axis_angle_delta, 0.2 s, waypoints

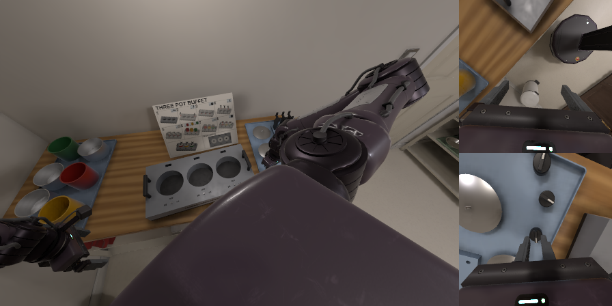R 196 -494 50, 0 0 -100, 28 96 0, 22. L 435 193 215, 0 -1 -100, -100 -1 0, 110. Base. Head -49 55. Camera 101 -56 763, 37 -43 -82, -76 -65 0

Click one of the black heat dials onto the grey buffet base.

right position: 0.0 0.0 -1.0
left position: 0.0 0.0 0.0
base: 0.0 0.0 0.0
